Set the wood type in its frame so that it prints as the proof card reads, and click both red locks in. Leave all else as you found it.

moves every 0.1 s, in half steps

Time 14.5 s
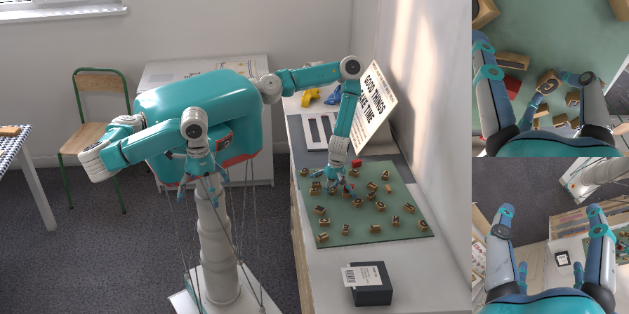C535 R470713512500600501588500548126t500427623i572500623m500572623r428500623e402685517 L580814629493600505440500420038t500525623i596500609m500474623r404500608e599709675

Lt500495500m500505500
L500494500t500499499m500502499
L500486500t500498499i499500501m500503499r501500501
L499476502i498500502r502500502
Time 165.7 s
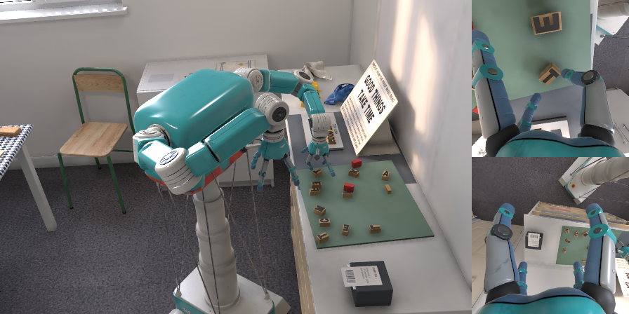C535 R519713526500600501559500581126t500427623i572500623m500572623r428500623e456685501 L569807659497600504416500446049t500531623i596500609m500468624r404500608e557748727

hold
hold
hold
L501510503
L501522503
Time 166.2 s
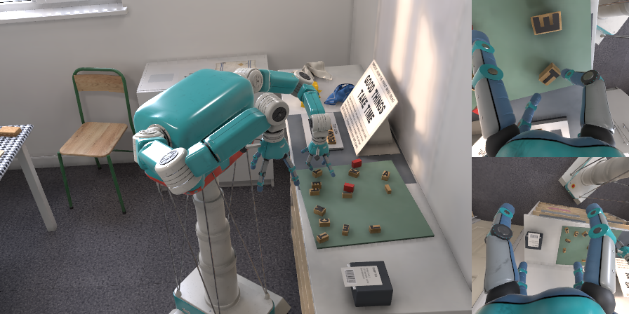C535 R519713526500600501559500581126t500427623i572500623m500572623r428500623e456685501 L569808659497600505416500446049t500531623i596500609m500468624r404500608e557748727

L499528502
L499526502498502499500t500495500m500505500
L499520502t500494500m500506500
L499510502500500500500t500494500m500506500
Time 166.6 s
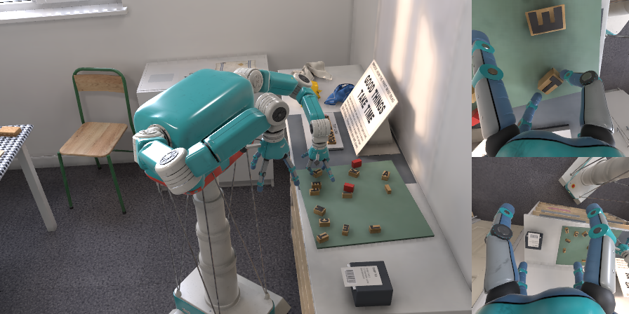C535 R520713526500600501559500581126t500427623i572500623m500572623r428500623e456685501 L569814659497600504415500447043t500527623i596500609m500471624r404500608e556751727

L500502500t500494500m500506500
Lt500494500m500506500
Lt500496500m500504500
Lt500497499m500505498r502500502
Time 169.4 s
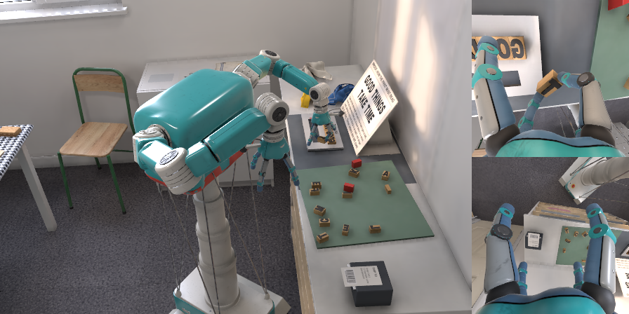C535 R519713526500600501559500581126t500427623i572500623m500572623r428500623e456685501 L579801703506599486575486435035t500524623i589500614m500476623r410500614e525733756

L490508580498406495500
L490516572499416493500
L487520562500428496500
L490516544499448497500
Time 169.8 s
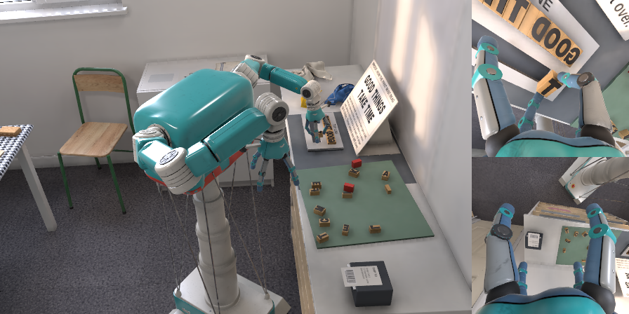C535 R519713526500600501559500581126t500427623i572500623m500572623r428500623e456685501 L577805718516598492598483489035t500524623i589500614m500476623r410500614e508738759

L494512526501468498500
L495506511501486498500
hold
L500496500
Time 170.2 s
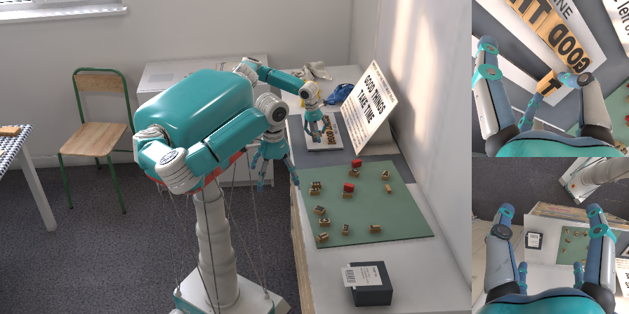C535 R519713526500600501559500581126t500427623i572500623m500572623r428500623e456685501 L577807720518598494598482499035t500524623i589500614m500476623r410500614e505740758

hold
hold
hold
L497508497502500501500
L498518495
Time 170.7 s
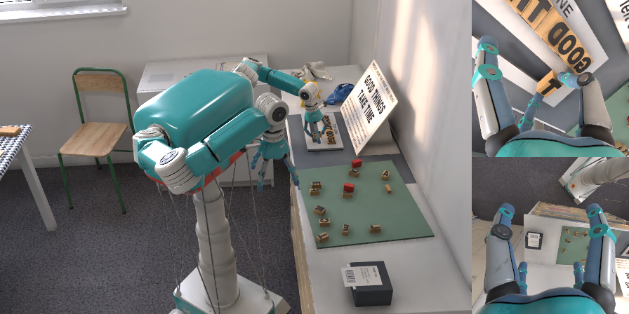C535 R519713526500600501559500581126t500427623i572500623m500572623r428500623e456685501 L577808719518598494598482498035t500524623i589500614m500476623r410500614e505741758

L499518497
L498514499
L496508500
L493504501
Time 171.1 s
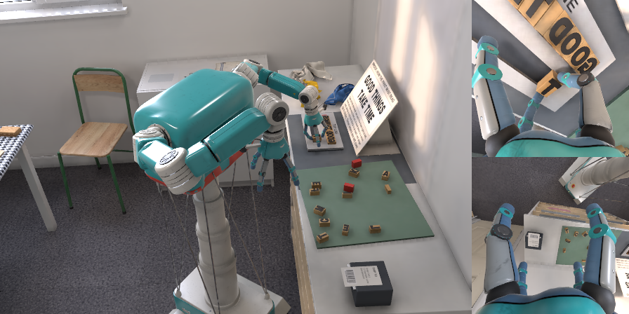C535 R519713526500600501559500581126t500427623i572500623m500572623r428500623e456685501 L576812719518598495598482499035t500524623i589500614m500476623r410500614e505743757

L493500501499500502500
L496500500500500506500
L502502501500500515500
L504504500501500524500
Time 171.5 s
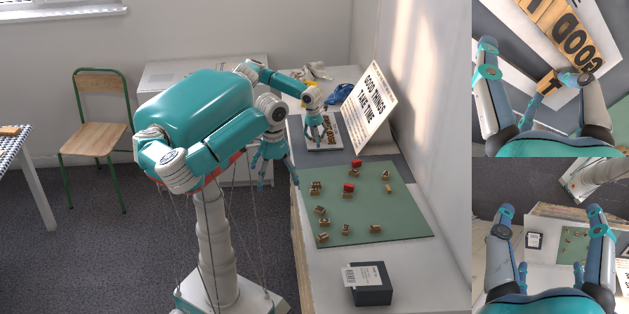C535 R519713526500600501559500581126t500427623i572500623m500572623r428500623e456685501 L576813719510599494600490499035t500524623i589500614m500476623r410500614e508742757

L507506499502500522500
L506504496500500515500
L503500493499500508500
L501498492
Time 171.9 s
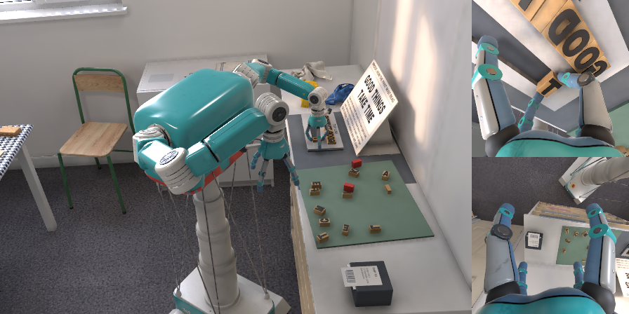C535 R519713526500600501559500581126t500427623i572500623m500572623r428500623e456685501 L577814718499600495600500499035t500524623i589500614m500476623r410500614e515743756

L500498494
L499500497
hold
hold
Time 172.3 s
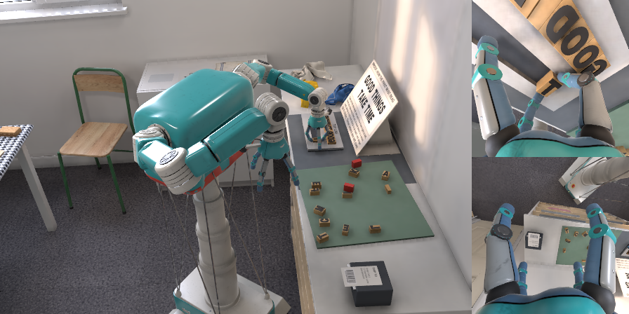C535 R519713526500600501559500581126t500427623i572500623m500572623r428500623e456685501 L577814717500600495600500498035t500524623i589500614m500476623r410500614e516743755

hold
L500496500t500498500m500502500
L500494500t500501500m500501500
Lt500502500m500499500
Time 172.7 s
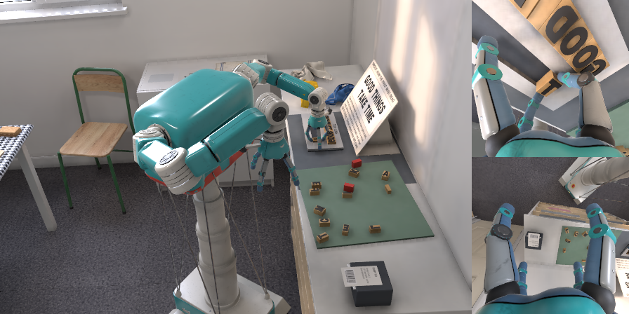C535 R519713526500600501559500581126t500427623i572500623m500572623r428500623e456685501 L577814717500600495600500499036t500525623i589500614m500475624r410500614e516743755

L500490500t500503500m500497500
L499478502t500504500m500496500
L500468500t500505500i502500499m500494500r498500499
L506472490500496500500i504500497r496500497
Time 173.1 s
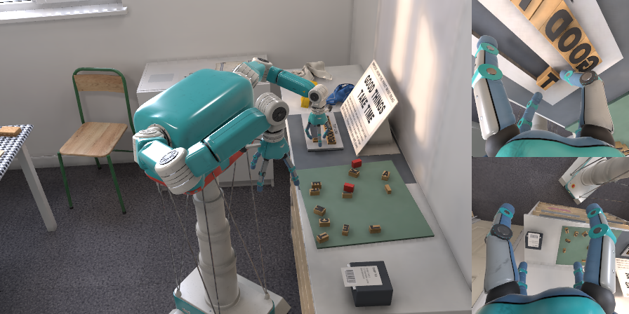C535 R519713526500600501559500581126t500427623i572500623m500572623r428500623e456685501 L577810717500600495600500499045t500530623i590500613m500471624r409500613e516741756

L514482478502488501500i505500497r496500496
L530482454502476501500i505500496r497500497
L545476434502466501500r497500497
L556470417502458501500
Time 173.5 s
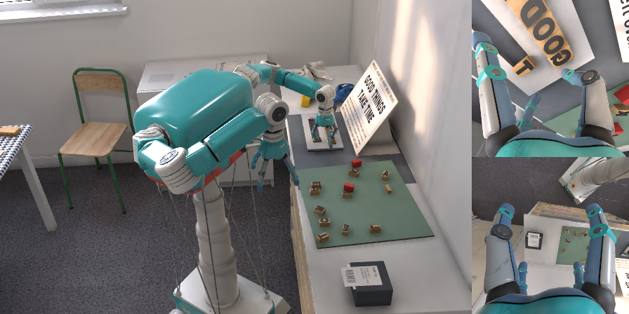C535 R519713526500600501559500581126t500427623i572500623m500572623r428500623e456685501 L585806706500600496598501519049t500531623i594500611m500469624r408500612e525743753

L563468407502452501500i503500497r497500497
L567470402503450499500i503500497
L567474402502450501500
L565478401500450500500i503500497
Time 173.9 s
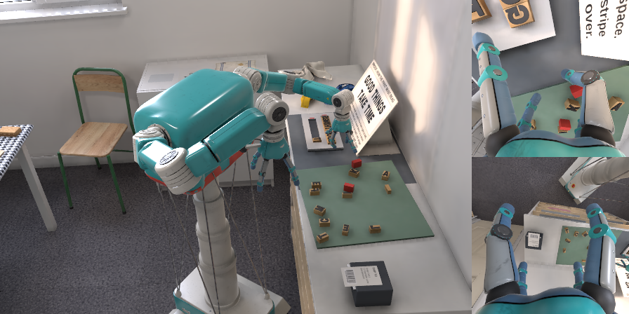C535 R519713526500600501559500581126t500427623i572500623m500572623r428500623e456685501 L600800684500600498584501554049t500531623i593500611m500469624r409500613e545750738

L565480401500450500500e575534403
L565482401502450501500
L563486401502452501500e570504399
L558490412500456500500e559492410
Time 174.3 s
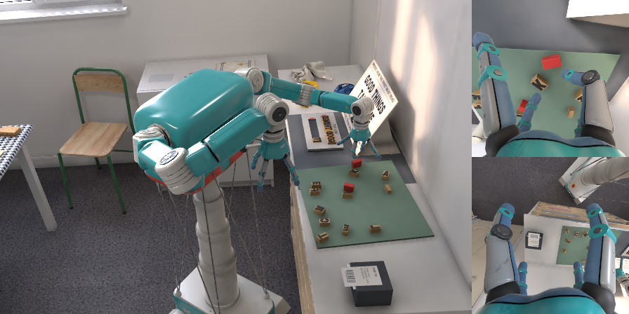C535 R520713526500600501559500581126t500427623i572500623m500572623r428500623e456685501 L614798663500600500558500581049t500531623i593500611m500468624r409500613e561755716

L550490427500462500500
L532494448500474500500
L519496469501484498500
L508496486
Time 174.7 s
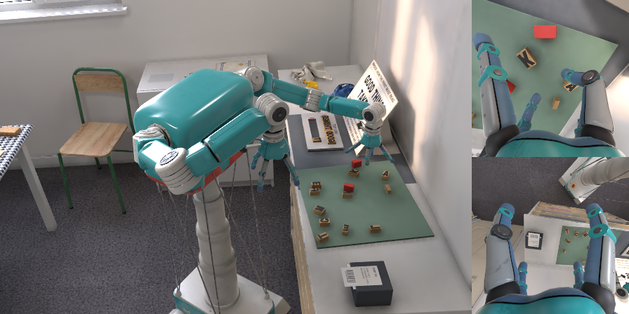C535 R520713526500600501559500581126t500427623i572500623m500572623r428500623e456685501 L621797653500600500543500590049t500531623i593500611m500468624r409500613e568754702

hold
hold
L499496502
hold
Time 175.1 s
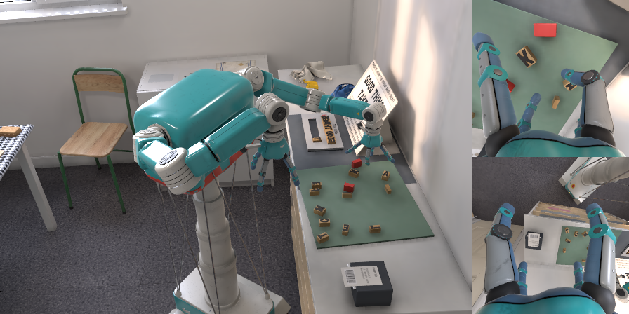C535 R520713526500600501559500581126t500427623i572500623m500572623r428500623e456685501 L621797653500600500543500590049t500531623i593500611m500468624r409500613e568754702

B500500496
B500500486
B500500477
L496496498 B500499479
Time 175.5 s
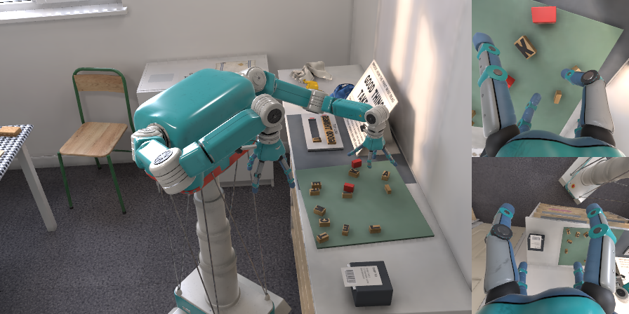C535 R516713524500600501562500578126t500427623i572500623m500572623r428500623e452685501 L622797646500600500546500589049t500531623i593500611m500468624r409500613e571754698

L497496501
hold
hold
hold
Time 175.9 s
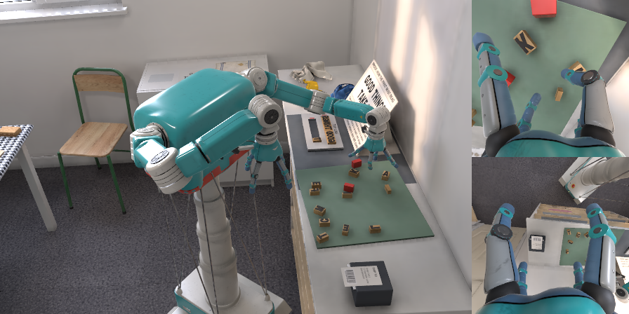C535 R515713523500600501563500578126t500427623i572500623m500572623r428500623e450685501 L622797645500600500547500588049t500531623i593500611m500468624r409500613e572753697

hold
hold
hold
hold
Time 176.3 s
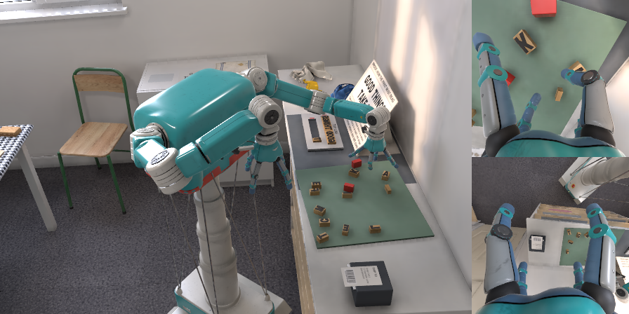C535 R515713523500600501563500578126t500427623i572500623m500572623r428500623e450685501 L622797645500600500547500588049t500531623i593500611m500468624r409500613e572754696

L527506507499500497500 B500500500
L556518512498500495500
L566538512496500494500
L560550512496500494500
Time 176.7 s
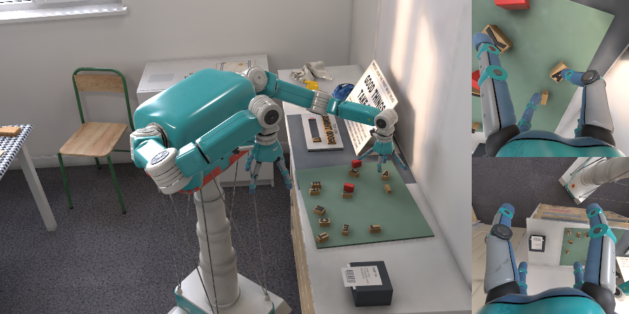C535 R515713523500600501563500578126t500427623i572500623m500572623r428500623e450685501 L634804647503600498547500588049t500531623i593500611m500468624r409500613e574752692

L536532508
L512508503
hold
hold
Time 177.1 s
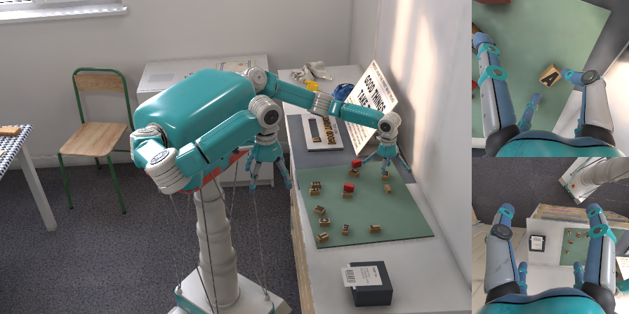C535 R515713523500600501563500578126t500427623i572500623m500572623r428500623e450685501 L637807647504600498547500588049t500531623i593500611m500468624r409500613e575752689

hold
L500506500
L503518499
L503526499
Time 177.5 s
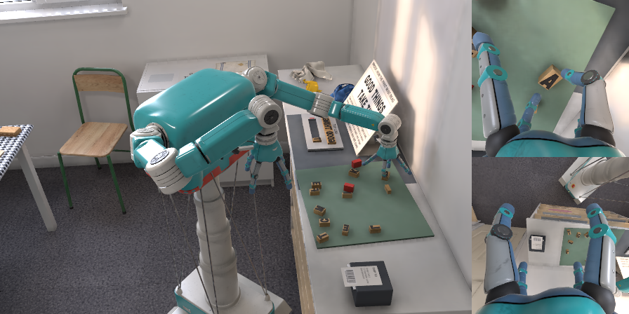C535 R515713523500600501563500578126t500427623i572500623m500572623r428500623e450685501 L638810647504600498547500588049t500531623i593500611m500468624r409500613e574752688

L500526500t500495500i503500497m500505500r495500496
L498518499t500494500m500506500
L499508502m500506500
L499502502t500494500m500506500
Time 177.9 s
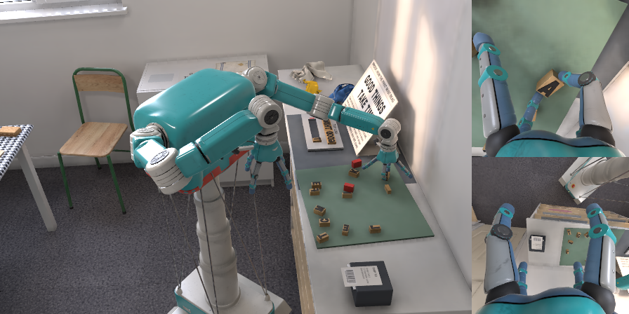C535 R515713523500600501563500578126t500427623i572500623m500572623r428500623e450685501 L638814647504600498547500588038t500525623i593500611m500474624r405500609e574754686

Lt500494500i503500497m500506500
Lt500497500m500507500
L499494502t500498499i502500498m500505498
L499486502t500498498i501500499r502500501
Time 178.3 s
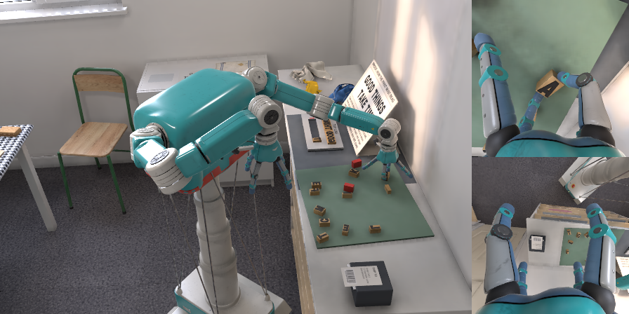C535 R515713523500600501563500578126t500427623i572500623m500572623r428500623e450685501 L638814647504600498547500588035t500524624i592500612m500476624r404500609e574754686

L499476502r502500502
L499464502i501500499r502500502
L497458501r504500503
L498466499r502500502
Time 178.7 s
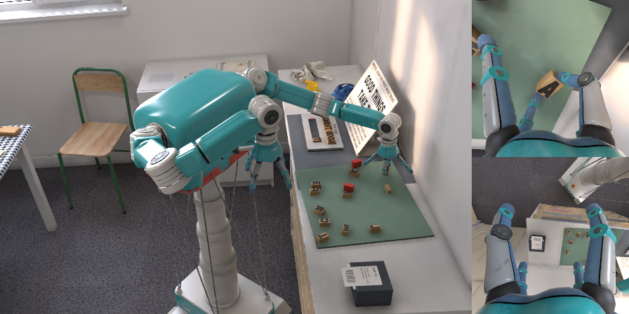C535 R515713523500600501563500578126t500427623i572500623m500572623r428500623e450685501 L638807647505600498547500588035t500524623i591500613m500476624r408500612e575752689

L500476500
Li502500498r501500501
Lr500500499
L497496501
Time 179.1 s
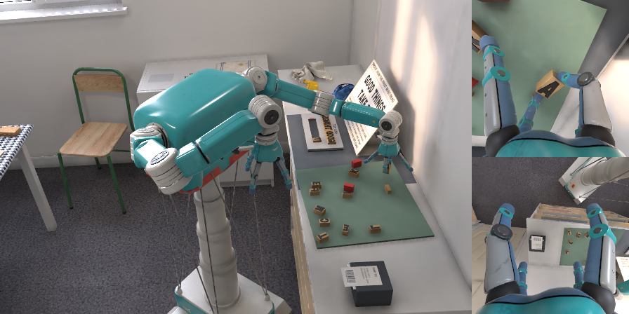C535 R515713523500600501563500578126t500427623i572500623m500572623r428500623e450685501 L638805647505600498547500588035t500524623i589500614m500476624r409500613e575751689

L497496501
L497494503
L487486510501504498500
L474476522501508498500
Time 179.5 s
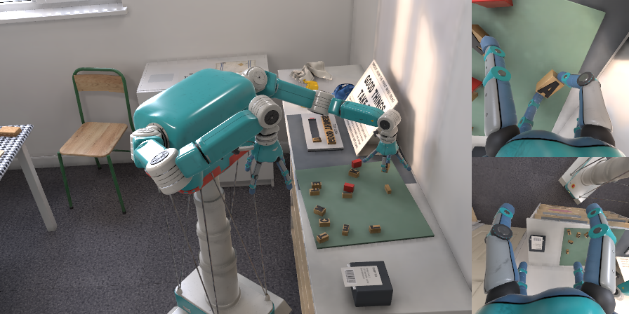C535 R515713523500600501563500578126t500427623i572500623m500572623r428500623e450685501 L636804648505600498549499587035t500524623i589500615m500476624r411500615e575751691

L454476542501518498500
L434482559503526497500e463512593
L418490577503534497500e450508609
L411494589503538497500
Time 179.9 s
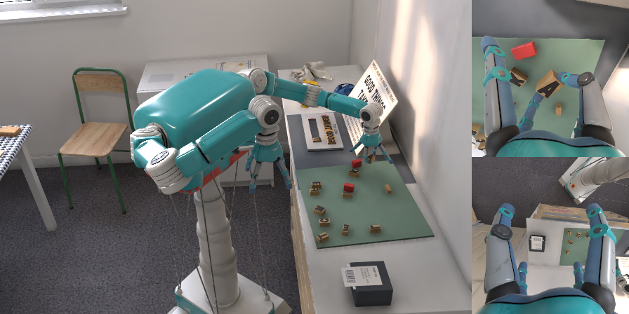C535 R515713523500600501563500578126t500427623i572500623m500572623r428500623e450685501 L621801662507600499566496575035t500524623i589500615m500476624r411500615e567753710

L408496596504540495500
L410496597504542495500
L416496597504542495500
L421496597504540495500e415452595
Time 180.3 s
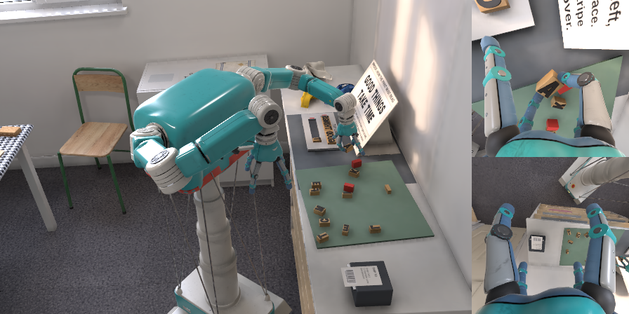C535 R515713523500600501563500578126t500427623i572500623m500572623r428500623e450685501 L602801684512599500586490550035t500524623i589500615m500476624r411500615e552744737

L423498602504540495500e396474583
L424500609504540495500e384472575
L426504615504538495500e380464565
L431508614504540495500
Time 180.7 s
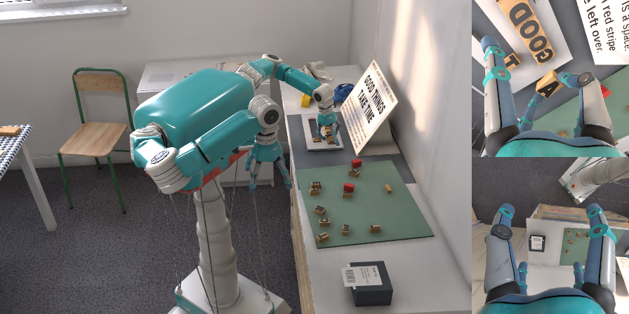C535 R515713523500600501563500578126t500427623i572500623m500572623r428500623e450685501 L586802707516599497597485522035t500524623i589500615m500476624r411500615e527737753

L439516605502536494500
R500498500 L451522592502532494500e395504517
L465520568502522496500e417528502
L478514543501514498500e446530495
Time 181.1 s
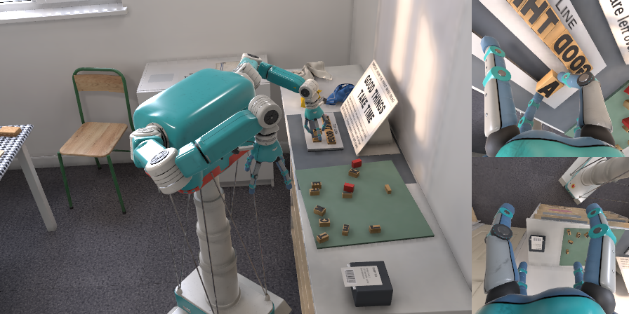C535 R515713523500600501563500578126t500427623i572500623m500572623r428500623e450685501 L577806724518598494598482501035t500524623i589500615m500476624r411500615e505736758

L490506520e474522494
L496500505502502501500
hold
L500498500
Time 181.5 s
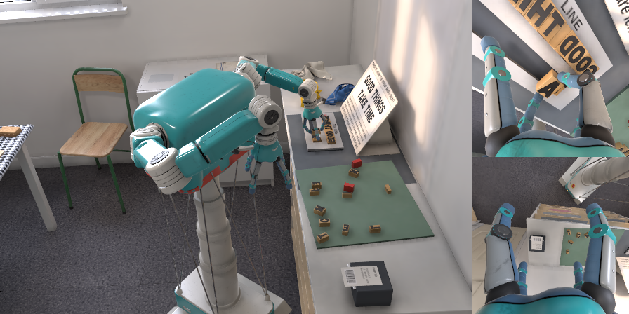C535 R515713523500600501563500578126t500427623i572500623m500572623r428500623e450685501 L576807726518598495598482499035t500524623i589500615m500476624r411500615e501738757

hold
hold
L499508497
L500520496500502500500
L499520497
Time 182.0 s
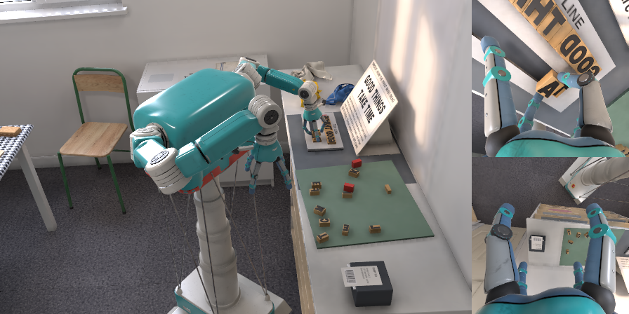C535 R515713523500600501563500578126t500427623i572500623m500572623r428500623e450685501 L577810725518598494598482499035t500524623i589500615m500476624r411500615e502740757

L498514499
L497508501
L496504500
L494500500499500502500
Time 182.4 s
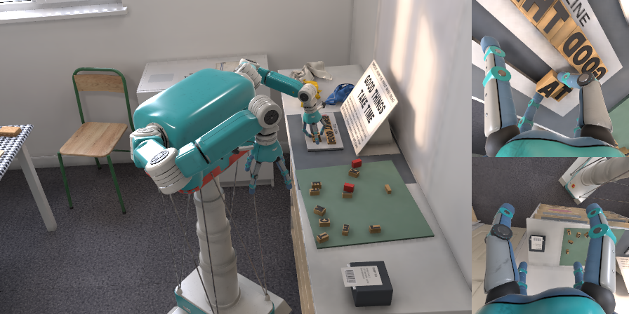C535 R515713523500600501563500578126t500427623i572500623m500572623r428500623e450685501 L576813725518598494598482498035t500524623i589500615m500476624r411500615e502741756

L494500500500500506500
L499502502500500515500
L504504502501500524500
L505506498501500524500m500502499
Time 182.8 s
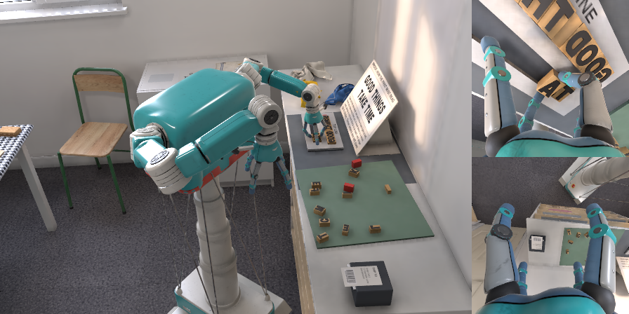C535 R515713523500600501563500578126t500427623i572500623m500572623r428500623e450685501 L576813725508600494600492498035t500526623i589500615m500477623r411500615e508741756

L506504496499500517500
L503500493
L500498489
hold
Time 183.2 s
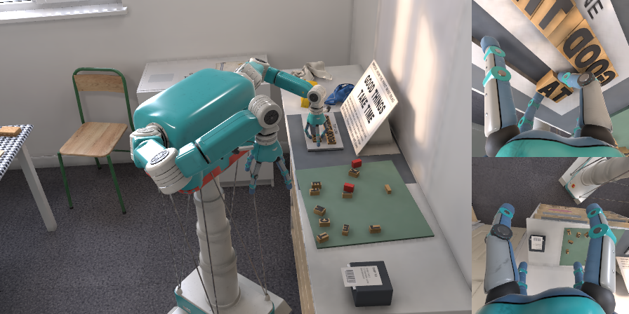C535 R515713523500600501563500578126t500427623i572500623m500572623r428500623e450685501 L577814723500600494600500498035t500525623i589500615m500476623r411500615e513741756

L501498498
hold
hold
Lt500498499i503500498m500502499r497500498
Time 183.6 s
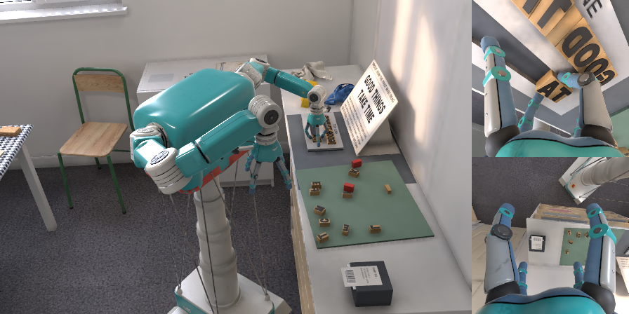C535 R515713523500600501563500578126t500427623i572500623m500572623r428500623e450685501 L577815723500600494600500498035t500524623i589500615m500476623r411500615e513741756

L499496497t500499500i501500499m500501500r499500499
L499494497t500501500i501500500m500499500r499500500
L500492500t500502500m500498500
L499478502t500504500i499500501m500497500
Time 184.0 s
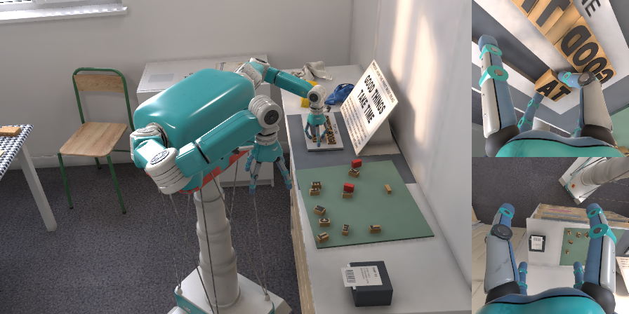C535 R515713523500600501563500578126t500427623i572500623m500572623r428500623e450685501 L577814723500600494600500498037t500526623i590500614m500475623r411500615e513741756

L500464500t500505500i499500501m500495500r501500500
L505454489500504500500i504500497m500495500r496500497
L512450470499508502500t500503500i505500496r495500496
L522458442497516501500r494500495
